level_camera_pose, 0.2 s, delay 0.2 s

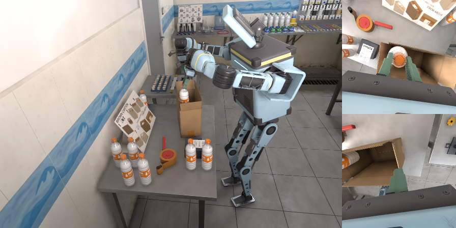R 43 668 1549, 1 98 -17, -12 18 98, 0. L 40 643 1269, -34 94 -3, -7 1 100, 31. Base. Camera 1044, -4 56 83, 100 7 0
R511667637501598483488518598000 L510661567466594497493501600031 B500500500

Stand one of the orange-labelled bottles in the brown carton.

R511667637502598483488517598000 L510685567466594497493501600021
